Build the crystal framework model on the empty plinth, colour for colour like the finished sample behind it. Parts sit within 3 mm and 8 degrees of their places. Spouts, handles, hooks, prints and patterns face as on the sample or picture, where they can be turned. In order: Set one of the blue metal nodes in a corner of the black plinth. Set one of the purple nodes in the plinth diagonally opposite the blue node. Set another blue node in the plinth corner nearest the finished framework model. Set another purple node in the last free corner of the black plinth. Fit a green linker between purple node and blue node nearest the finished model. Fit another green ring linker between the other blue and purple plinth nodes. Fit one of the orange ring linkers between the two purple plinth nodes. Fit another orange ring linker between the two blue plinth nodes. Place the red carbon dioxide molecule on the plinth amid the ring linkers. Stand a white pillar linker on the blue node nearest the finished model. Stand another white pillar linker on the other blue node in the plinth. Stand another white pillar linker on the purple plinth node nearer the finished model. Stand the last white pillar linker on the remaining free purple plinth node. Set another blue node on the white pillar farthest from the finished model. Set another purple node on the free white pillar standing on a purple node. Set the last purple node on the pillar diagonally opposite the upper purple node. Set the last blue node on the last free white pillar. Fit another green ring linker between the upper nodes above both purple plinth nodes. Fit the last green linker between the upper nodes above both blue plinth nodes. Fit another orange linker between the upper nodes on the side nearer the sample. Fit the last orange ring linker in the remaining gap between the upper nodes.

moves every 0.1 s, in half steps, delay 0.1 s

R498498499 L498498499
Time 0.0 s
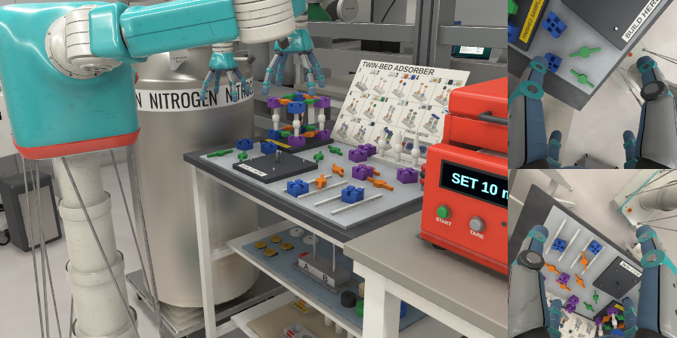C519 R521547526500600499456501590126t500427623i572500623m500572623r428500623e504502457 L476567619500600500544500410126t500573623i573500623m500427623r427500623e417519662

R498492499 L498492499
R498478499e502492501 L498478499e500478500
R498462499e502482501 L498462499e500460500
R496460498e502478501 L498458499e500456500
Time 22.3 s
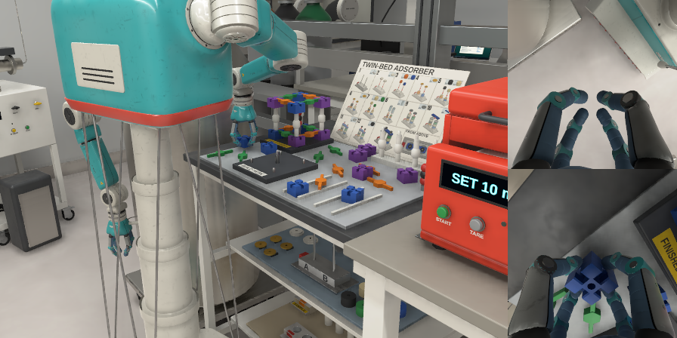C519 R488613645501600501567500426035t500475622i524500623m500523622r476500623e523534587 L378704629500600500577500436020t500517623i517500623m500483623r483500623e360581635

R507478438500504500500
R508482417498506499500
R511484406498508499500
R512486402500508500500t500512495i483500492m500483493r518500492
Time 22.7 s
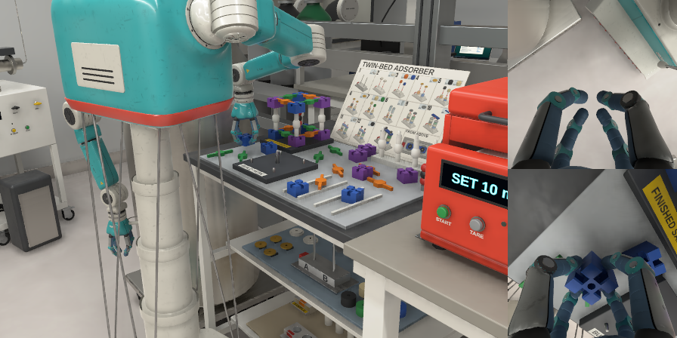C519 R490608630501600500565500424035t500475623i524500622m500523622r476500623e534530581 L378704629500600500577500436020t500517623i517500623m500483623r483500623e360581635

R511486399499508502500
R511484399499508502500
R510486407498506499500
R508488419498504499500
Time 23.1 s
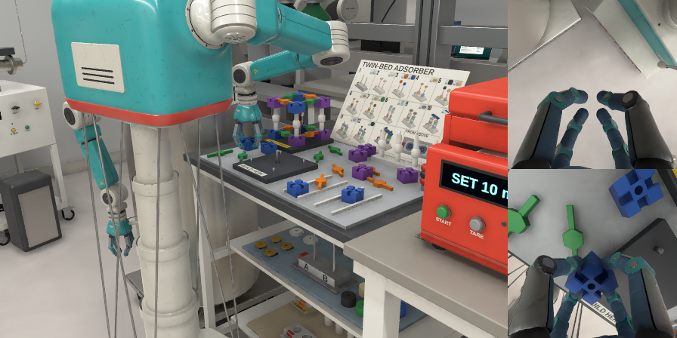C519 R493605609500600501560500420035t500475622i524500622m500523622r476500623e547528570 L378704629500600500577500436020t500517623i517500623m500483623r483500623e360581635

R506496440
R504510463500502500500
R500514483
R500508496
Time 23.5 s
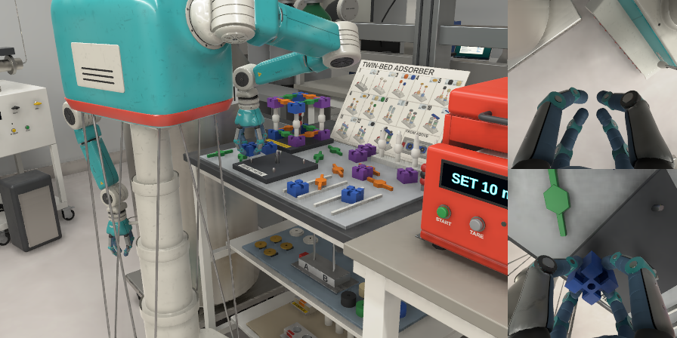C519 R494606597501600501558500419035t500475622i524500622m500523622r476500623e552529563 L378704629500600500577500436020t500517623i517500623m500483623r483500623e360581635

R500500500
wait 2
R500498500
R501500498499500502500
R500504496
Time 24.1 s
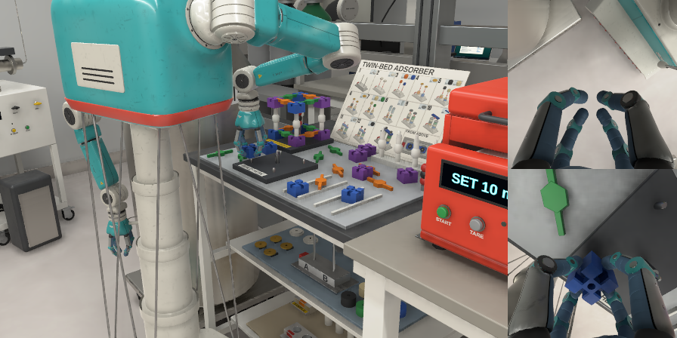C519 R494607597501600500558500419035t500475622i524500622m500523622r476500623e552530562 L378704629500600500577500436020t500517623i517500623m500483623r483500623e360581635

R499508497
R500510500502500501500
R500510500
R501508498
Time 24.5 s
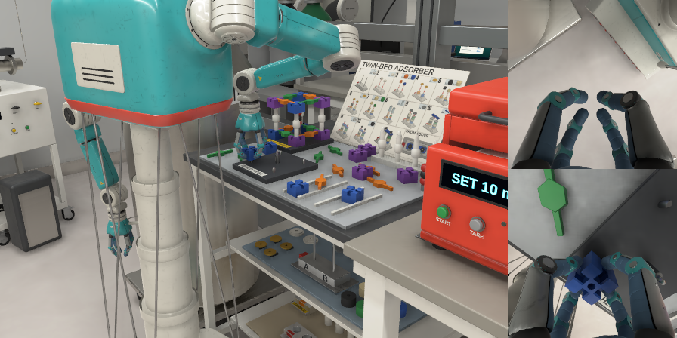C519 R494609597500600501558501419035t500475622i524500622m500523622r476500623e552531561 L378704629500600500577500436020t500517623i517500623m500483623r483500623e360581635

R499508497
R498508499
R500510500
R501506498
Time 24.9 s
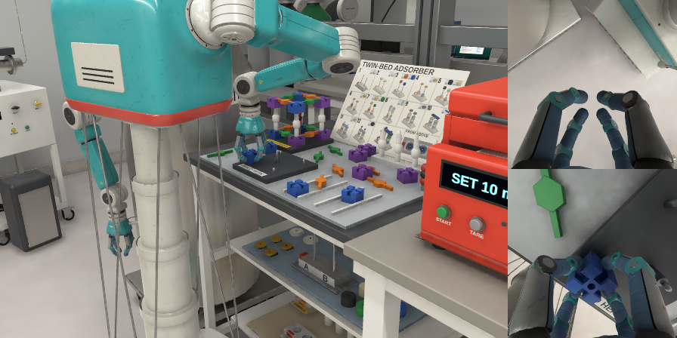C519 R494611597499600501558501419035t500475622i524500622m500523622r476500623e552532561 L378704629500600500577500436020t500517623i517500623m500483623r483500623e360581635

hold
Rt500514493i480499491m500481491r521499490
Ri480499491r521499490
Rt500516492i477499489m500478489r524499488
Rt500508497i488500496m500488496r513500495
Rt500500501i500500501m500500501r500500501
Rt500498500i501500500m500502500r498500500
R500496500t500498500i502500500m500503500r497500500
R498486499t500497499i503500499m500503499r497500499
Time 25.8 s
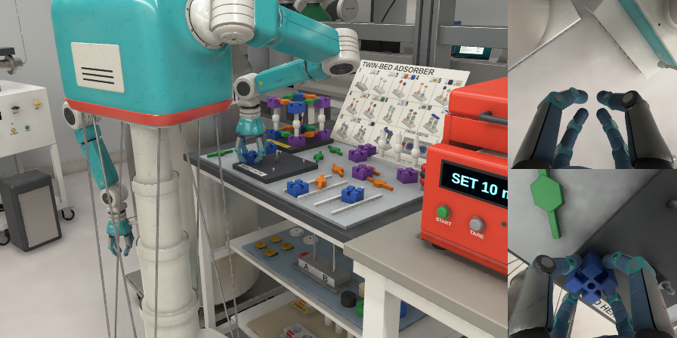C519 R494612597499600501558501419039t500473623i526500623m500525623r474500623e552533561 L378704629500600500577500436020t500517623i517500623m500483623r483500623e360581635

R498468499t500498500
R500446500500496500500t500499500m500502500
R500426500500490500500i502500500m500503500r498500500
R510428502500486500500t500499501i502500501m500503501
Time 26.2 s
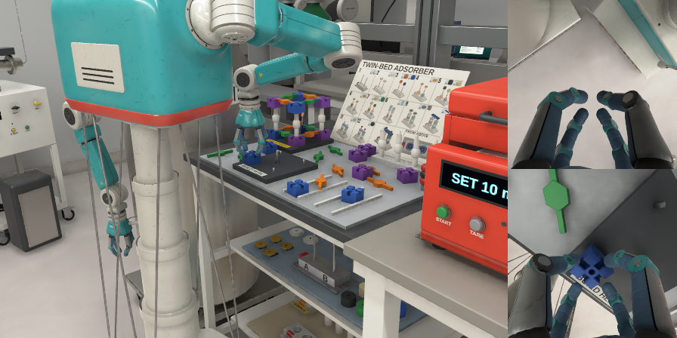C519 R494604597499600501560501420043t500471622i528500622m500527622r472500622e553529561 L378704629500600500577500436020t500517623i517500623m500483623r483500623e360581635

R528448506500484500500i502500501r498500501
R553472512500480500500
R575492516500472500500t500499500i501500500m500501500
R587504519500466500500e522470466
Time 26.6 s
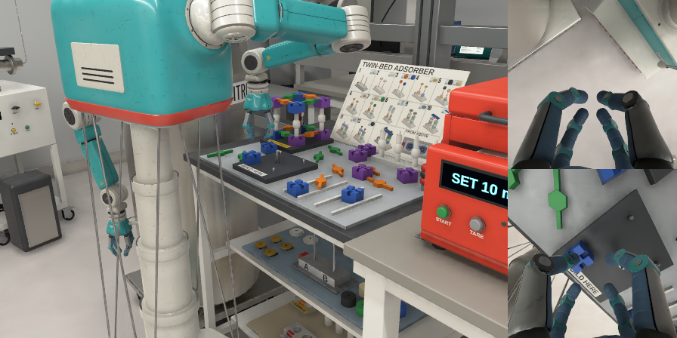C519 R502595599499600501570501429047t500470623i530500623m500530623r469500623e557519559 L378704629500600500577500436020t500517623i517500623m500483623r483500623e360581635

R587506519500464500500
R583504519500464500500
R579506518500464500500
R577506517501464498500
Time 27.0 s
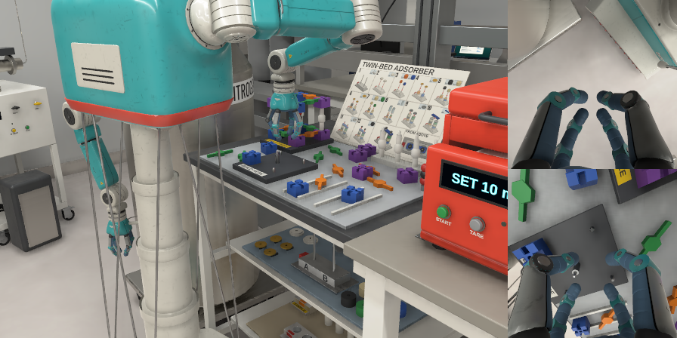C519 R521596603499600500587501450048t500469623i530500623m500531623r469500623e562514551 L378704629500600500577500436020t500517623i517500623m500483623r483500623e359581635

R575506516501464498500
R573504515500464500500
R573504515500464500500
R575506516501464498500
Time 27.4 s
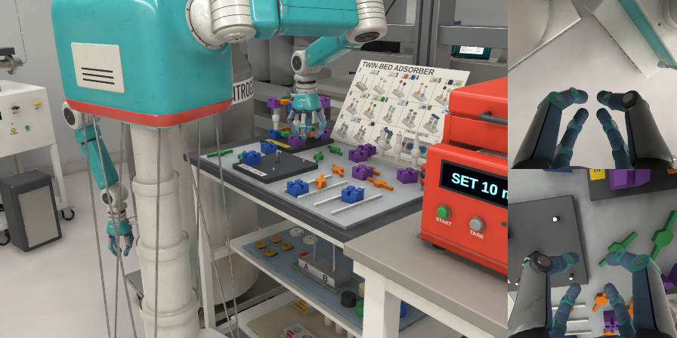C519 R538598607499600500597501474048t500469623i530500623m500531623r469500623e563513547 L378704629500600500577500436020t500517623i517500623m500483623r483500623e359581635

R575506518501464498500
R576504519500464500500
R579504518500462500500
R585506520501462498500
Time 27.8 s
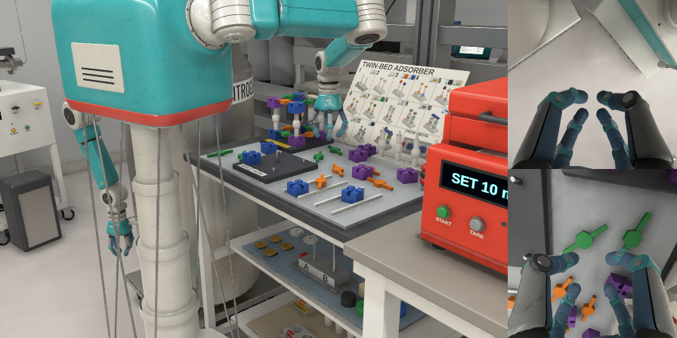C519 R554600611499600500600501501048t500469623i530500623m500531623r469500623e564513547 L378704629500600500577500436020t500517623i517500623m500483623r483500623e359581635

R591506520501464498500
R593508521500466500500
R591508520500470500500
R575512516501478498500
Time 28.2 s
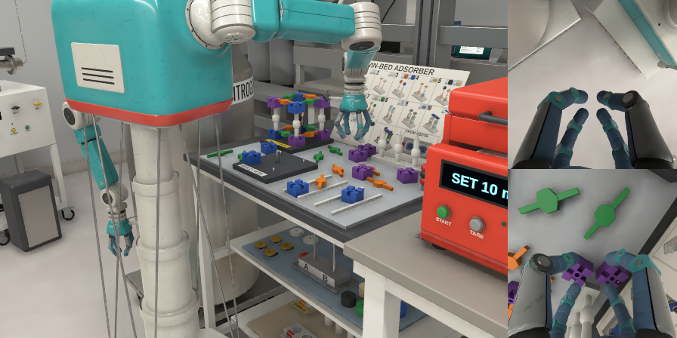C519 R574602616499600500596501527048t500469623i530500623m500531623r469500623e562518550 L378704629500600500577500436020t500517623i517500623m500483623r483500623e359581635

R548520508501486498500
R525518503501492498500
hold
hold
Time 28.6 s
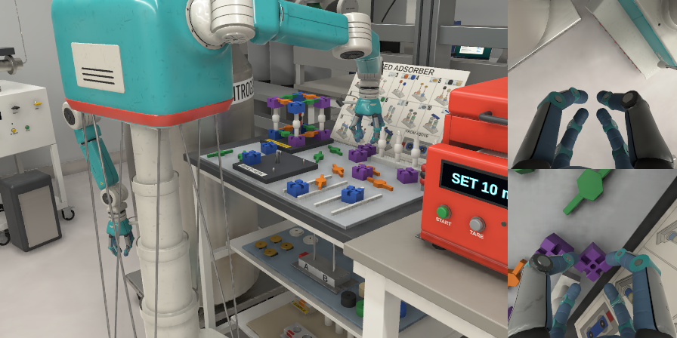C519 R584606618500600500593500536048t500469623i530500623m500531623r469500623e558523556 L378704629500600500577500436020t500517623i517500623m500483623r483500623e359581635

R500498500
hold
hold
R498512499
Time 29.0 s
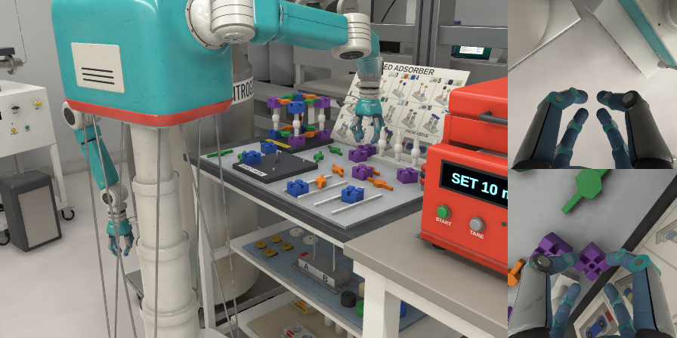C519 R584606618500600500593500536048t500469623i530500623m500531623r469500623e558523557 L378704629500600500577500436020t500517623i517500623m500483623r483500623e359581635

R501528498
R501536498
R500534500
R498526499
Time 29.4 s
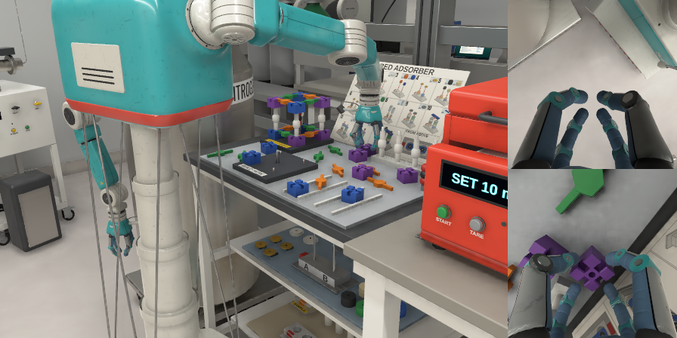C519 R584612618500600500593500536048t500469623i530500623m500531623r469500623e556527558 L378704629500600500577500436020t500517623i517500623m500483623r483500623e359581635

R499518497498500499500
hold
R498500499
hold
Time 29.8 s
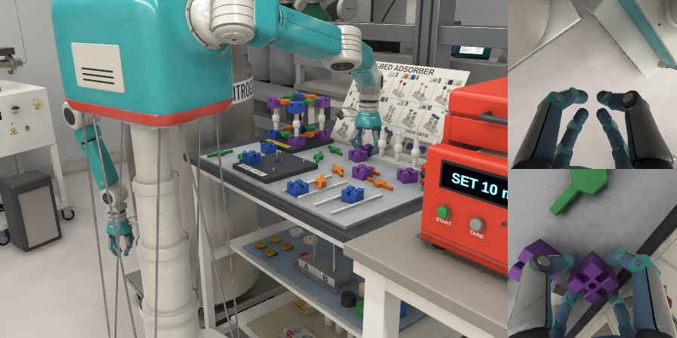C519 R584616618500600499593500535048t500469623i530500623m500531623r469500623e553531560 L378704629500600500577500436020t500517623i517500623m500483623r483500623e359581635

hold
Rt500504500i496500500m500496500r505500500
Rt500505500i495500500m500495500
Rt500505500i495500500r506500500
Rt500503499i495500499m500496499r506500498
Rt500513494i481500492m500481492r520500491
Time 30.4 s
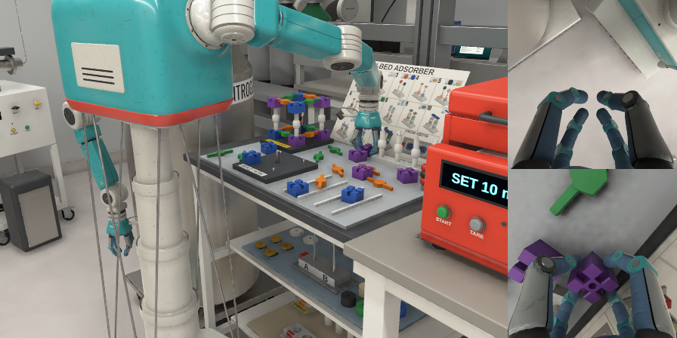C519 R584616618500600499593500536039t500474623i526500623m500527623r474500623e553531560 L378704629500600500577500436020t500517623i517500623m500483623r483500623e359581635

Rt500518492i474500487m500473487r527500486
R500494500t500518492i474500486
R498480499t500518492i473500486m500474487r527500486
R496460499500498500500t500514494i479500490m500480491r521500490
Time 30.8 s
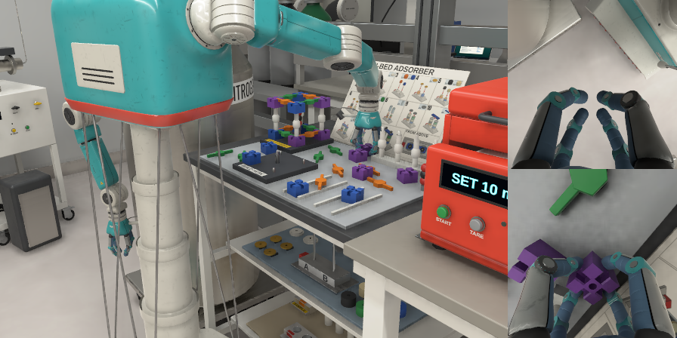C519 R584616618500600499593500536034t500476622i524500622m500524622r476500622e553531560 L378704629500600500577500436020t500517623i517500623m500483623r483500623e359581635

R486442492500496500500t500513494
R472436485500494500500t500513495i480500491m500481492r520500491
R451450472502492501500
R431472463500490500500
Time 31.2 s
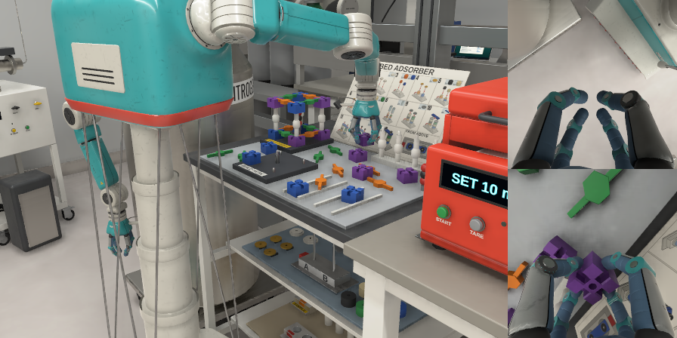C519 R580604616500600499592500539034t500476622i524500622m500524622r476500622e561520551 L378704629500600500577500436020t500517623i517500623m500483623r483500623e359581635

R416488457500488500500t500512495i481500492m500482492r519500492e522466455
R407498453499488502500t500511495i482500492r518500492
R405502453499486502500i483500493m500484493r517500493
R405504451499486502500t500510496i484500493
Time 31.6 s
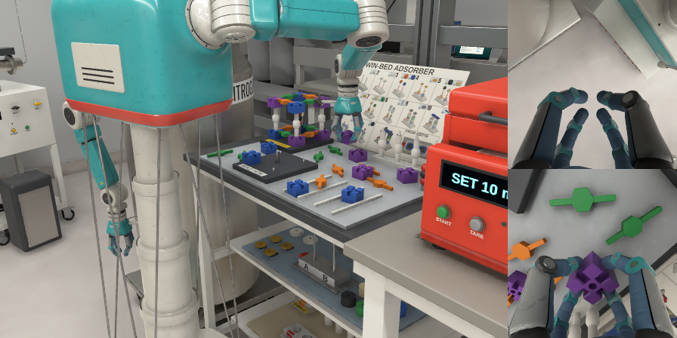C519 R564602607500600500589500545034t500476622i524500622m500524622r476500622e564514544 L378704629500600500577500436020t500517623i517500623m500483623r483500623e360581635

R405504451500486500500m500485494r516500493
R407502453500488500500
R416502457499490502500
R427504461499492502500
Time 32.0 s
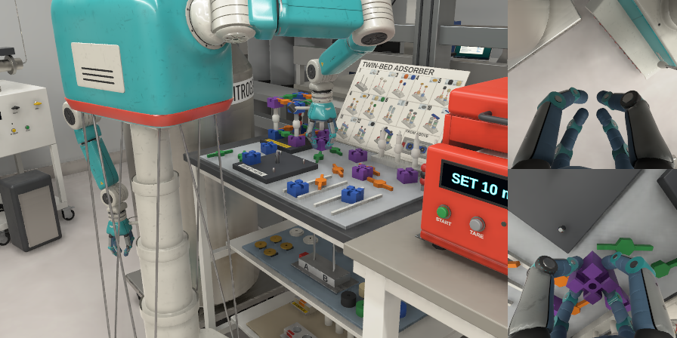C519 R541603596500600500584500555035t500476622i524500622m500524622r476500622e566513538 L378704629500600500577500436020t500517623i517500623m500483623r483500623e360581635

R450514474
R473520485500496500500
R490514494r516500494
R496502499
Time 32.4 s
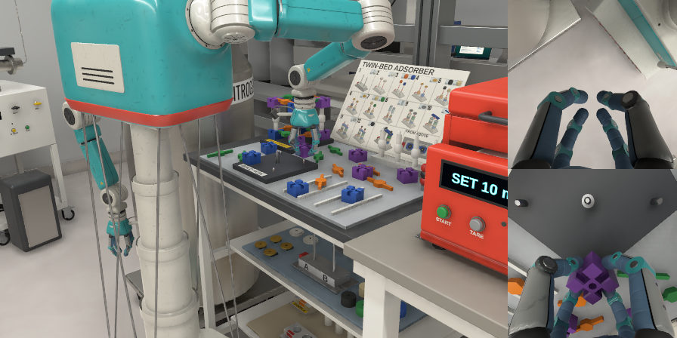C519 R532607591500600500581500558035t500476622i524500622m500524622r476500622e566516539 L378704629500600500577500436020t500517623i517500623m500483623r483500623e360581635

Ri485500494
hold
hold
R501500498
R499502497
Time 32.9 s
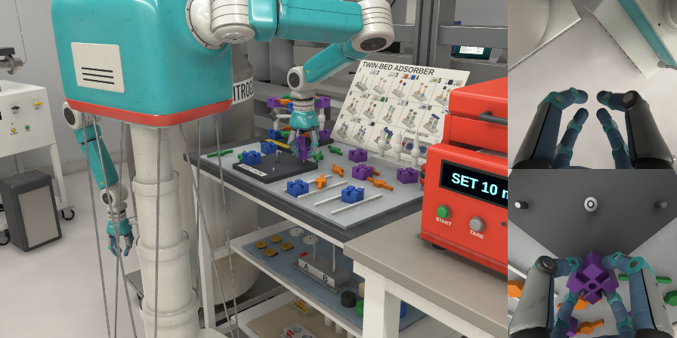C519 R532607591500600500581500558035t500476622i524500622m500524622r476500623e566516539 L378704629500600500577500436020t500517623i517500623m500483623r483500623e360581635

R499506497t500509496m500486495r515500494
R499508497
R501508498
R500508500
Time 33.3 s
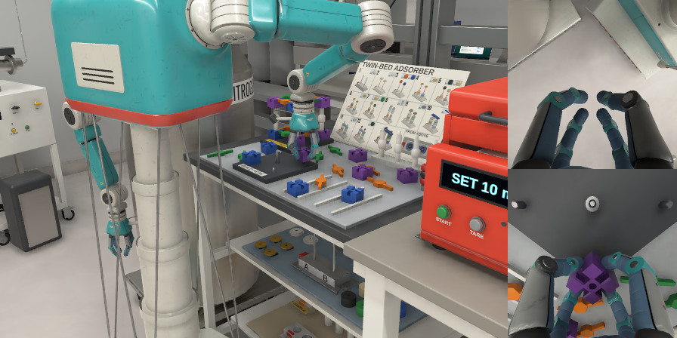C519 R532609591500600500581500558035t500476622i524500622m500524622r476500623e565518539 L378704629500600500577500436020t500517623i517500623m500483623r483500623e360581635

R500508500
R500508500t500510496m500485493r516500493
R500508500
R500508500
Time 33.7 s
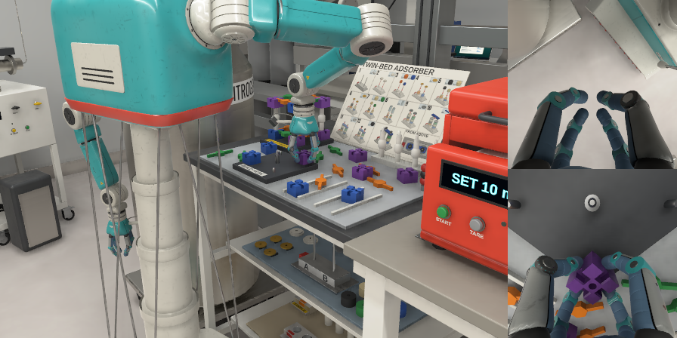C519 R532611591500600500581500558035t500476622i524500622m500524622r476500623e565519539 L378704629500600500577500436020t500517623i517500623m500483623r483500623e360581635

Ri484500493m500485494r517500493
R501500498
Rt500513494i480500491m500481492r520500491
Rt500512495i482500492m500482493r519500492
Rt500510496i485500494m500486494r515500494
Rt500503499i495500498m500495498r505500498
R501498498t500499500i501500500m500501500r499500500
R500496500t500498500i502500500m500502500r498500500
R500492500t500497500i503500500m500503500r497500500
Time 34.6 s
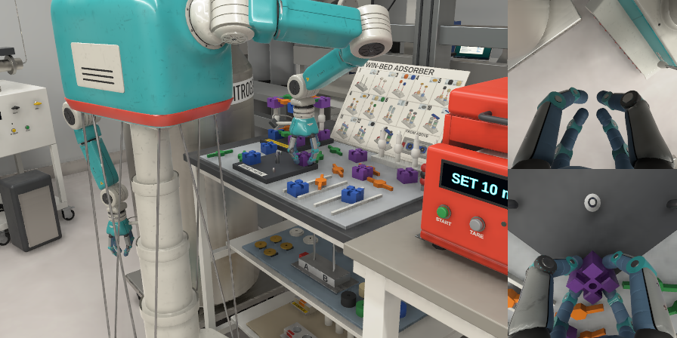C519 R532612591500600500581500558038t500475622i526500623m500526622r475500623e565520539 L378704629500600500577500436020t500517623i517500623m500483623r483500623e360581635

R498476499t500496500i504500500m500504500r496500500
R498458499i503500500m500503500
R495444507498504499500i503500500m500503500r496500500e505460504
R489442517498508499500t500498500
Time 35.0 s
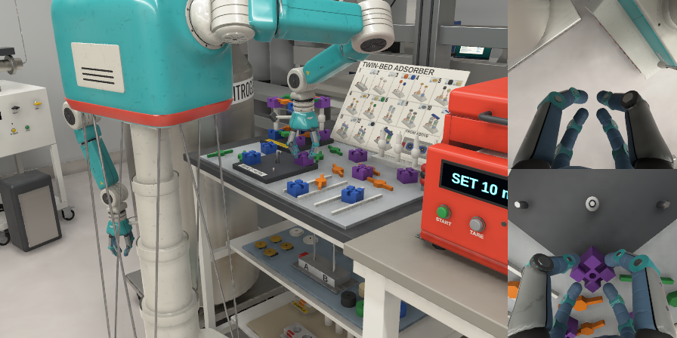C519 R532606591500600500582500558045t500471623i529500623m500529622r471500623e566517538 L378704629500600500577500436020t500517623i517500623m500483623r483500623e360581635

R476460540500510500500
R462484560499514502500i501500500
R453500578500520500500m500501500
R444506590502526501500
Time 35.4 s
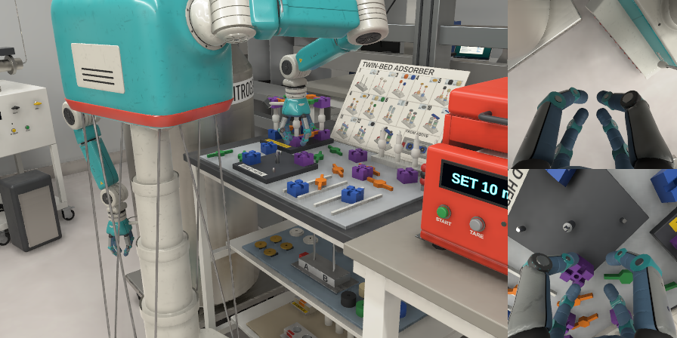C519 R526600601500600499587501550048t500469623i531500623m500531622r469500623e564513546 L378704629500600500577500436020t500517623i517500623m500483623r483500623e359581635

R442506594502528501500
R443506592500526500500
R445506588501524498500
R450508579503520499500
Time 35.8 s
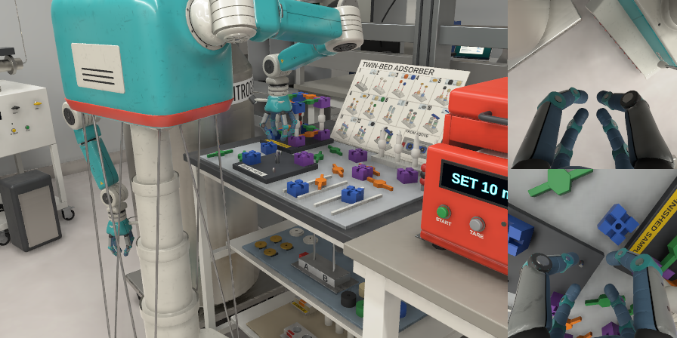C519 R514602621500600499595501531049t500469623i531500623m500531622r469500623e554520565 L378704629500600500577500436020t500517623i517500623m500483623r483500623e359581635

R463516557502512501500
R479520533502506501500
R491514513
hold
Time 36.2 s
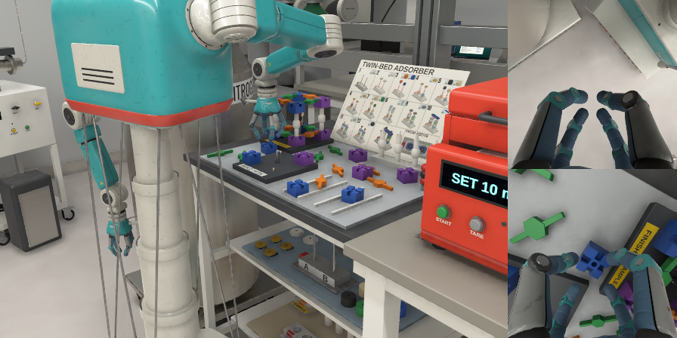C519 R507605632500600500597500523049t500469623i531500623m500531622r469500623e544524575 L378704629500600500577500436020t500517623i517500623m500483623r483500623e359581635

hold
R501498498500500500500
hold
R501500498
R501512498
R503524499
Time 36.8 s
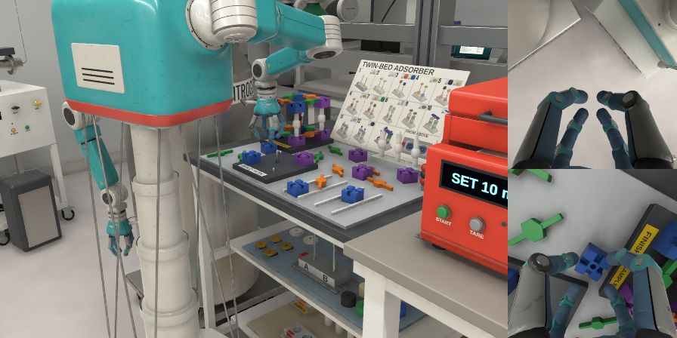C519 R507606632500600500597500523049t500469623i531500623m500531622r469500623e543526576 L378704629500600500577500436020t500517623i517500623m500483623r483500623e359581635

R501530498
R501528498
R498522499
R498516499
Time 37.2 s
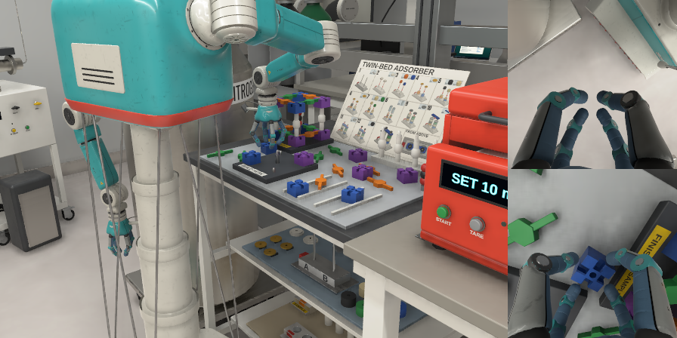C519 R508612632500600500597500523049t500469623i531500623m500531622r469500623e542529576 L378704629500600500577500436020t500517623i517500623m500483623r483500623e359581635

hold
hold
hold
Rt500504500i496500500m500496500r504500500
hold
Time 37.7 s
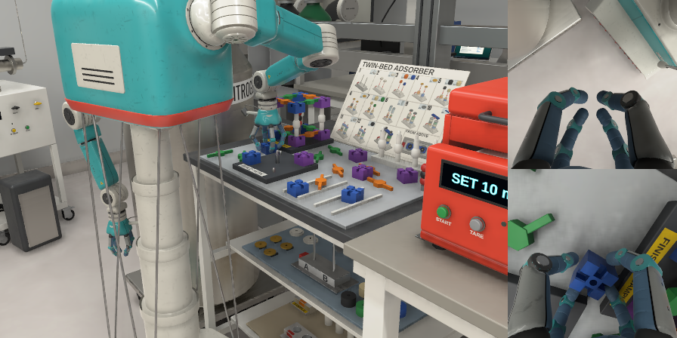C519 R507615632500600500597500523049t500469623i531500623m500531622r469500623e541530576 L378704629500600500577500436020t500517623i517500623m500483623r483500623e359581635

Ri496500500r504500500
Rt500504500i496500500m500497500r504500500
Rt500503501m500497501
Rt500501500i496500499m500497500r504500499
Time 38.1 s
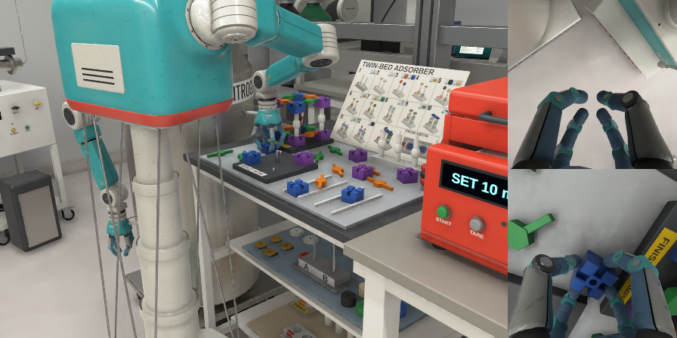C519 R508615632500600500597500523040t500474623i527500623m500527623r473500623e541530576 L378704629500600500577500436020t500517623i517500623m500483623r483500623e359581635

Rt500514494i478500490m500478490r522500490
Rt500525485i464500477m500464477r536500477
R500490500t500526485i464500476m500464476r536500476
R501474498t500523487i466500479m500467480r533500479
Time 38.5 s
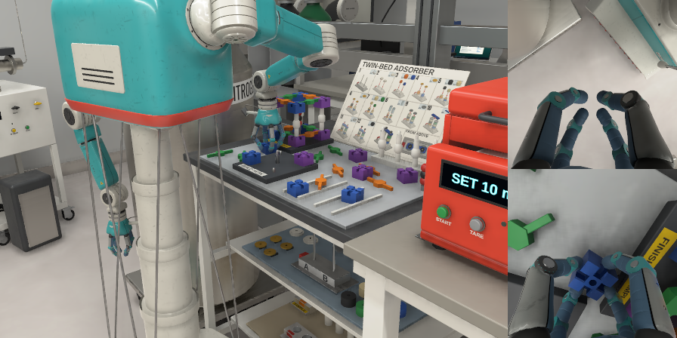C519 R508615632500600500597500523034t500476622i524500622m500524622r476500622e541530576 L378704629500600500577500436020t500517623i517500623m500483623r483500623e359581635

R504458491500498500500i467500480
R508452479500492500500t500522488r532500480
R515458461500488500500m500468481
R525470441500484500500
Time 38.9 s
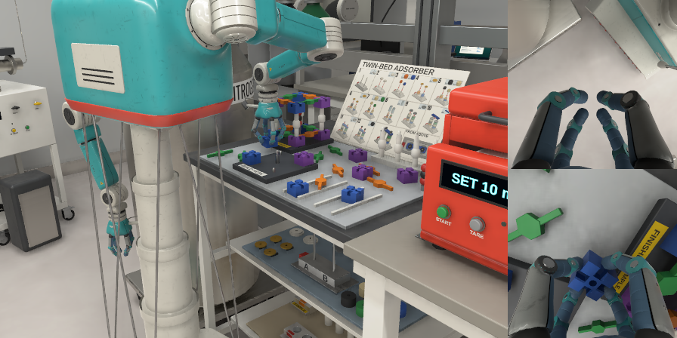C519 R509608630500600500597500526034t500477622i524500622m500524622r477500622e545525574 L378704629500600500577500436020t500517623i517500623m500483623r483500623e359581635

R530484432500482500500
R529492436500484500500
R521500452498488499500
R511510472
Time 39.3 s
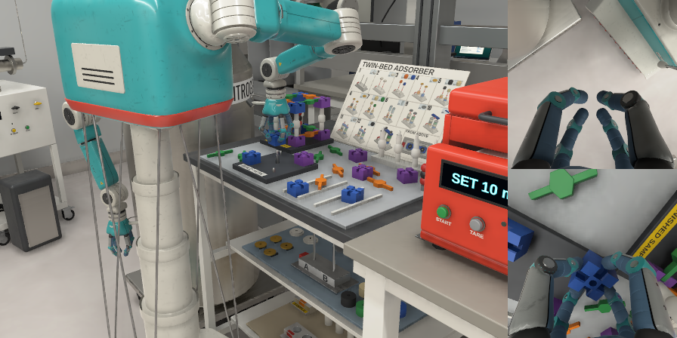C519 R514603617500600500593500537034t500477622i524500622m500524622r477500622e554521564 L378704629500600500577500436020t500517623i517500623m500483623r483500623e359581635

R505514487499498502500
hold
R501500498500500500500
hold
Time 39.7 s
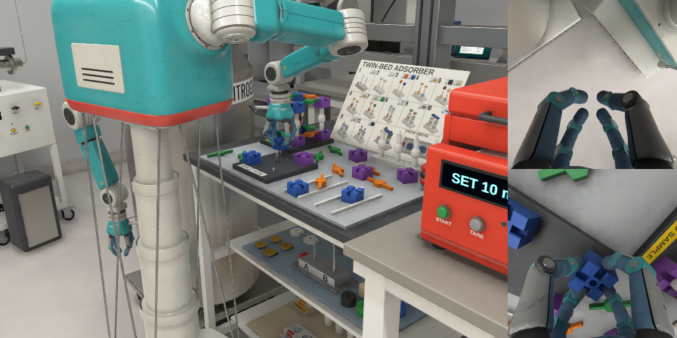C519 R516606613499600500592501540034t500477622i524500622m500524622r477500622e556521561 L378704629500600500577500436020t500517623i517500623m500483623r483500623e359581635

Rt500521488i468500481r531500481
R498498499500496500500
R501500498500490500500
R501504498500490500500t500522488i467500480m500468480r532500480
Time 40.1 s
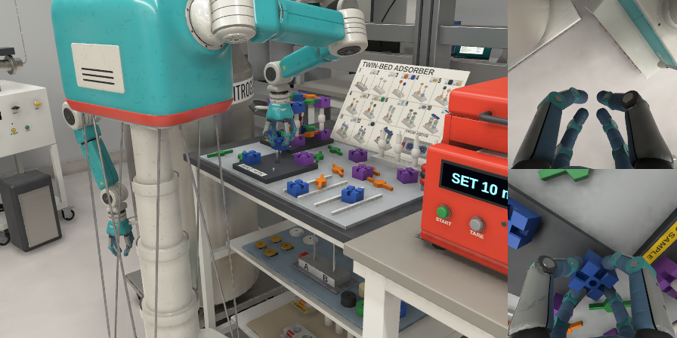C519 R516606613499600500591501541034t500477622i524500622m500524622r477500622e556521561 L378704629500600500577500436020t500517623i517500623m500483623r483500623e359581635

R501506498
R499508497
R498508499
R498508499
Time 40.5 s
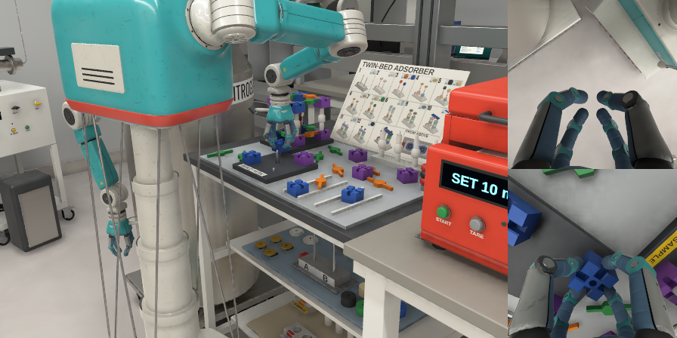C519 R516608613499600500589501545034t500477622i524500622m500524622r477500622e556522561 L378704629500600500577500436020t500517623i517500623m500483623r483500623e359581635

R500508500
R500510500
R499510497
R499506497
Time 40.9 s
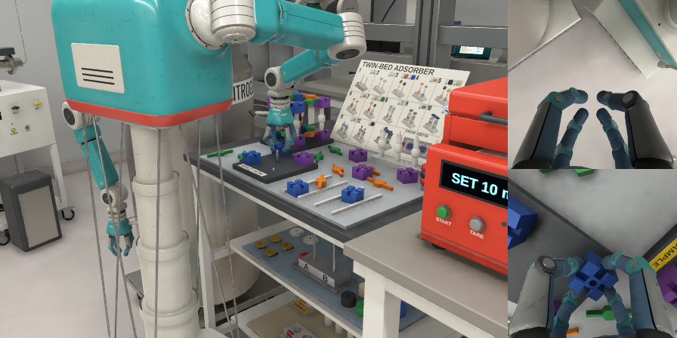C519 R516611613499600500589501545034t500477622i524500622m500524622r477500622e555524561 L378704629500600500577500436020t500517623i517500623m500483623r483500623e359581635

hold
hold
Rt500512495i482500492m500482492r518500492
R501498498t500499500i499500500m500499500r501500500
Rt500499500i501500500m500501500r499500500
